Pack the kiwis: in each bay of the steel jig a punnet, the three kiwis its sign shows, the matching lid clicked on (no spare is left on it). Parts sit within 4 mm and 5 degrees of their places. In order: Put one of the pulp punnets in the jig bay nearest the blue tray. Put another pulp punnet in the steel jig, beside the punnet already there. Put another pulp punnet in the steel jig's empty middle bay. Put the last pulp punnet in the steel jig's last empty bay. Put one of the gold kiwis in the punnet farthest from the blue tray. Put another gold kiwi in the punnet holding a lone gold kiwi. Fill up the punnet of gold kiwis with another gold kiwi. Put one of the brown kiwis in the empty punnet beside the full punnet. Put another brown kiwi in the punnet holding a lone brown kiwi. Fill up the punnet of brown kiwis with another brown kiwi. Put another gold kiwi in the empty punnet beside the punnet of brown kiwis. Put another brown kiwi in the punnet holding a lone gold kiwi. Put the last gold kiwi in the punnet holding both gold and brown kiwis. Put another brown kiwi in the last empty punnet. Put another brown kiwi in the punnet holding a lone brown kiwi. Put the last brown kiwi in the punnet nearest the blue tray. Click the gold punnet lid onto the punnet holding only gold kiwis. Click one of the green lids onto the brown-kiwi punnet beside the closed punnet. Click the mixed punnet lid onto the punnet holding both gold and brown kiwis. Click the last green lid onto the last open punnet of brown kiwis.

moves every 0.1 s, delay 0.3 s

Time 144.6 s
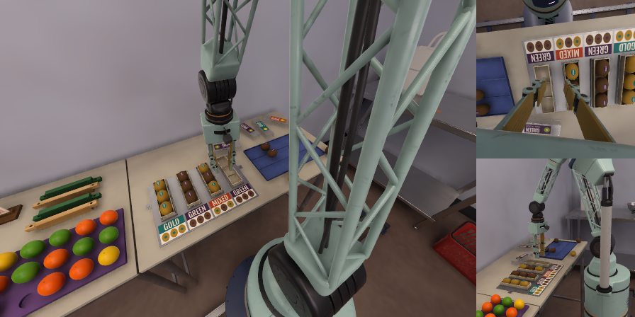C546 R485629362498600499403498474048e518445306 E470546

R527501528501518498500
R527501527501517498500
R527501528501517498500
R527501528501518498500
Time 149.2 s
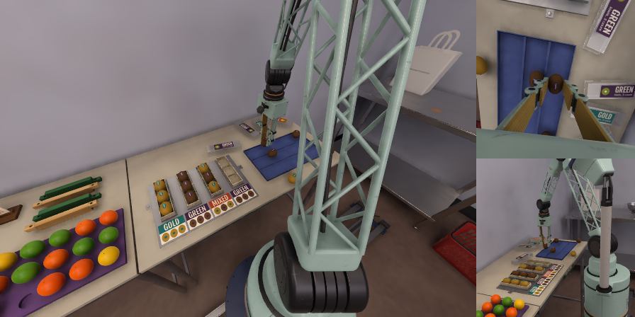C546 R540636418500600501448500586041e540459346 E470546

R476496488499482501500
R477498489500482501500
R477499489499482501500
R477499489499482501500
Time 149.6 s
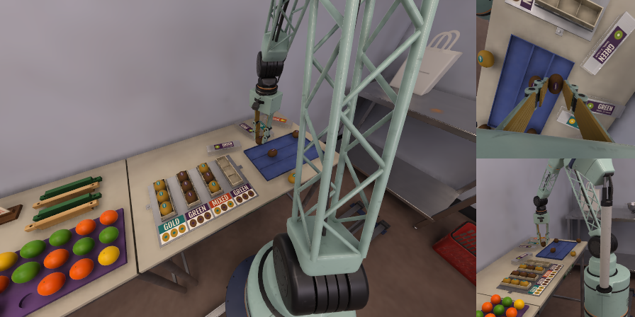C546 R530630413501600500429500570041e536455338 E470546

R477500489499483501500
R476500488499483501500
R476500488500482501500
R477500489500482501500
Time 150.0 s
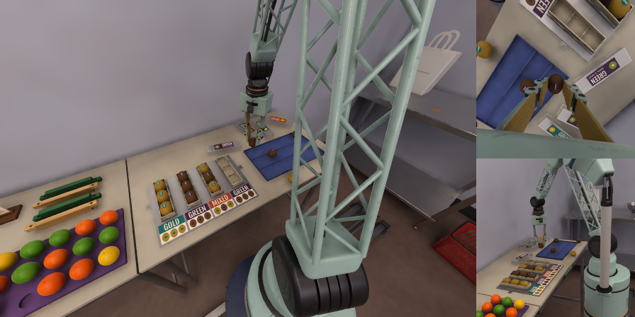C546 R520629408501600500412501548041e531454334 E470546

R477500489499483502500
R477500489499482502500
R477500488499482501500
R477500488500483501500
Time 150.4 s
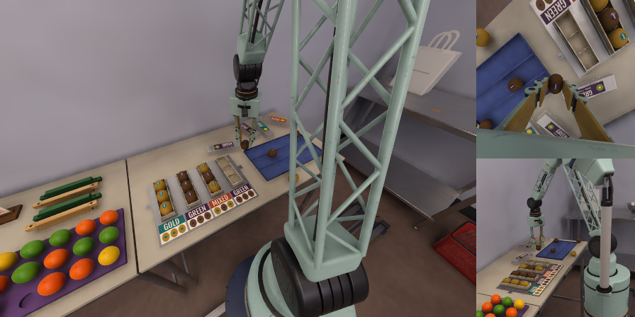C546 R509629403501600501402501522041e526453331 E470546

R476501489500483501500
R477501489499482501500
R477502489499482501500
R477504488499482501500
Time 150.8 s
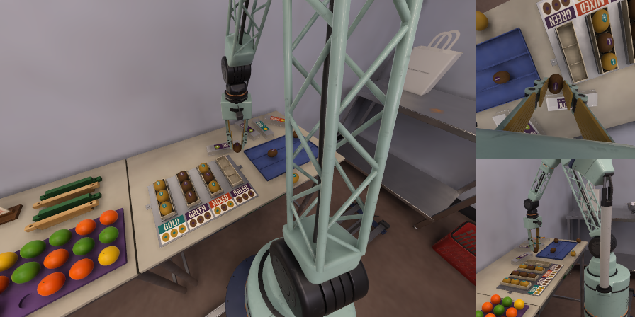C546 R499630398501600501400501495041e521452328 E470546

R477506488499483501500
R479510490499485501500
R482512492500487502500
R489513495500491502500
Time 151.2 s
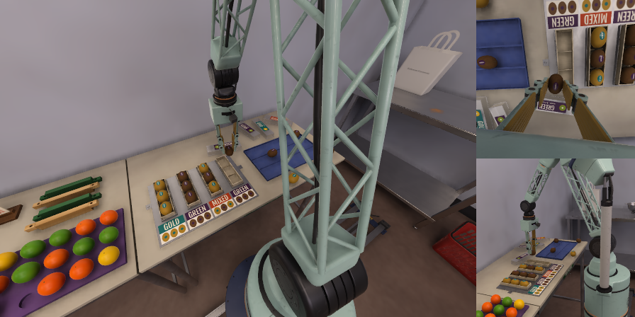C546 R489631393501600500406501467041e516452327 E470546

R495512497500496501500
R498508500
R500503500
hold
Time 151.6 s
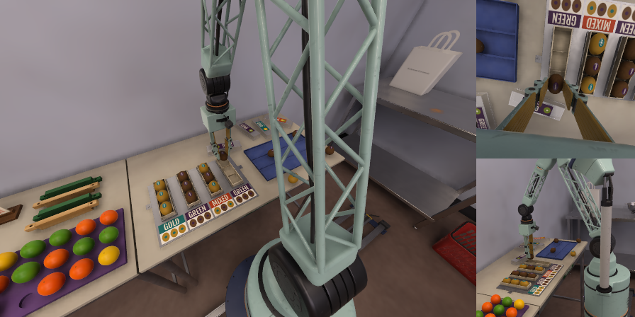C546 R482636390501600500412501452041e511454329 E470546

R500500500
hold
R500500500500499500500
hold
hold
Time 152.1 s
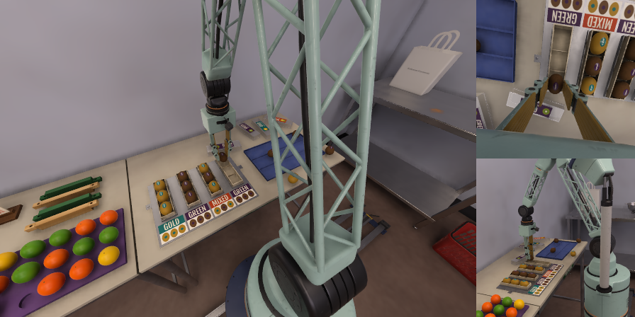C546 R482638390500600500413500451041e510455331 E470546

R500505500
R500510500
R499513500
R500512499
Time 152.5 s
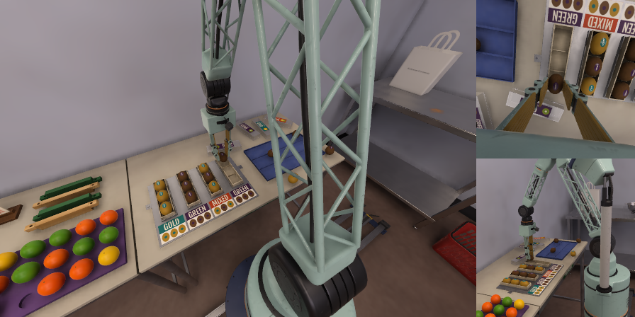C546 R482638390500600500413500450041e510455331 E470546

R500509500500500500500
R500506500500500500516
hold
hold
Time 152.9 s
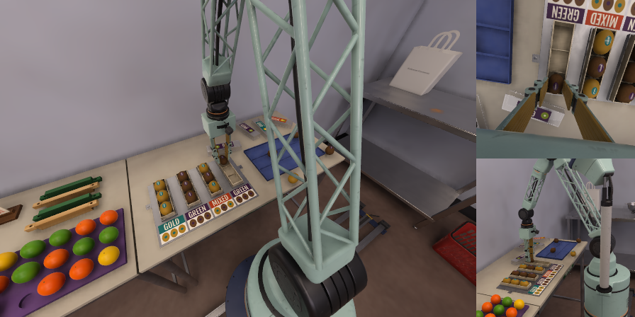C546 R482643390500600500413500450041e508457335 E470546

hold
hold
hold
R500490500
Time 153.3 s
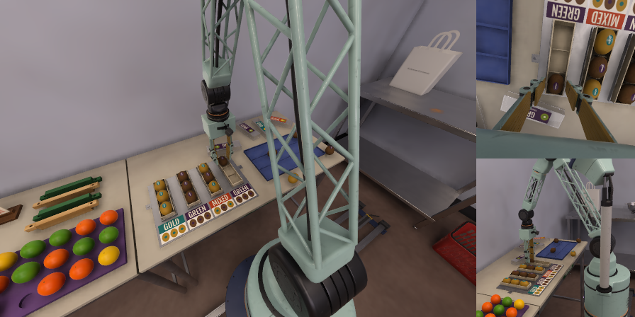C546 R482645390500600500413500450057e507458336 E470546

R502479501
R510472502500506500500
R518473505499512500500
R525480506499516500500
R527489507500518500500
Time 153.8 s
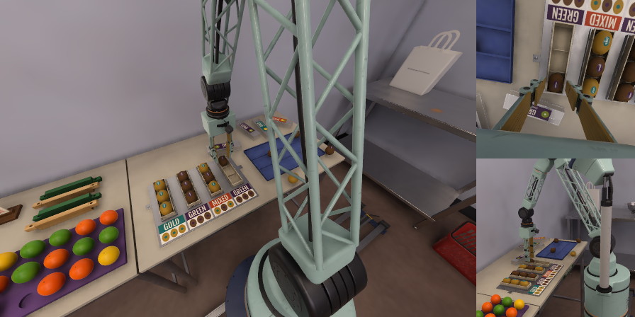C546 R482640390500600500413500450057e509456332 E470546

R528495507500519499500
R529496507500519499500
R528498507500518499500
R528500506500518499500
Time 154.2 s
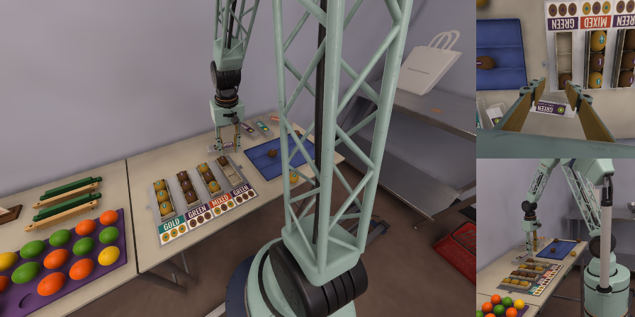C546 R492631392499600500404499471057e518452326 E470546

R528500507500518498500
R528500507500518498500
R528500507500519499500
R528501507500519499500
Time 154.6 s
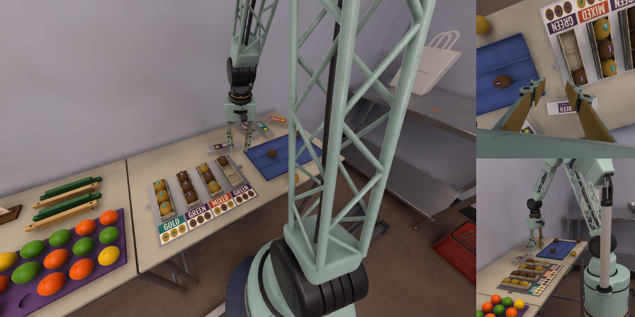C546 R504630395498600500400498500057e524451327 E470546

R528501507500518498500
R528500506500518498500
R528499506500518498500
R528500507501518498500
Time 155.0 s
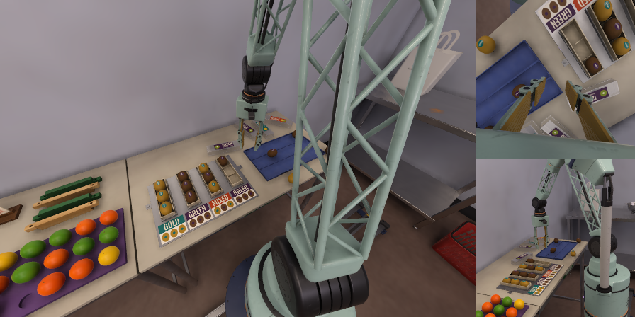C546 R517630398498600500404498529057e530451328 E470546

R528501507500518498500
R528501506500518499500
R528502507500518499500
R527503506500518498500
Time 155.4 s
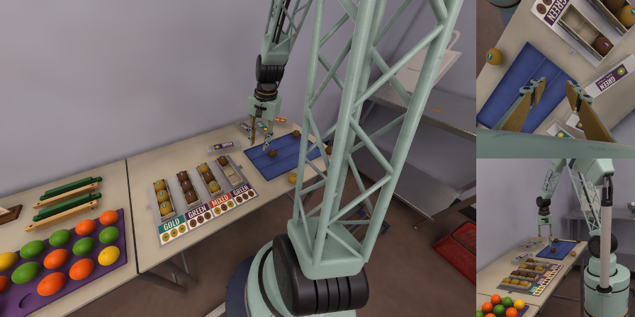C546 R529630401499600500416499554057e536452330 E470546

R525505506500516498500
R522507505501514498500
R515509504501510499500
R507509502500505499500
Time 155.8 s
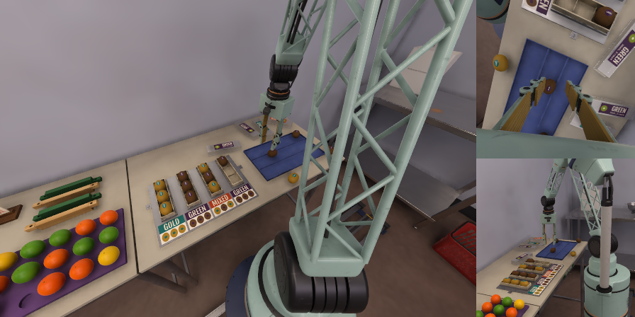C546 R542631404499600499434499575057e542453332 E470546

R503506501
R501503500501501499500
R501501500
hold
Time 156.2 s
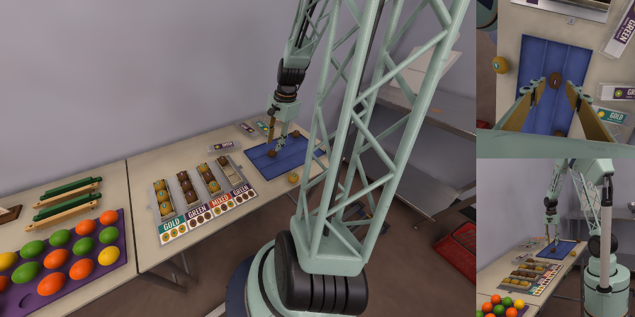C546 R549634406499600500447500585057e545455336 E470546

hold
hold
R500507500
R500515500
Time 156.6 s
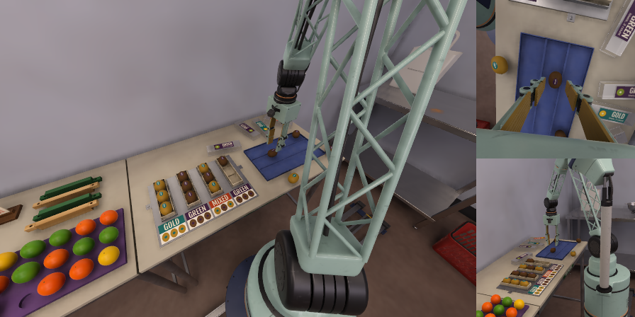C546 R549635406499600500448499585057e545455337 E470546

R500521500
R501521500
R501516500500501500500
R500510500
